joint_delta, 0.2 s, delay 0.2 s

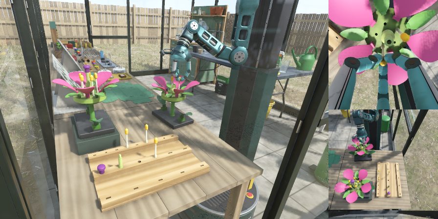R joints 37 -8 131 29 -95 140, 324 -120 239, -2 0 -100, -97 -23 2, 6, tips 0 -11 151, 10 6 152, -11 6 152. Torso joints 826. Base. Camera 951 647 509, -53 -74 -41, -83 56 4

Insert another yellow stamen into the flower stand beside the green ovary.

R500493482499521488513t500522486i471484477m529483477
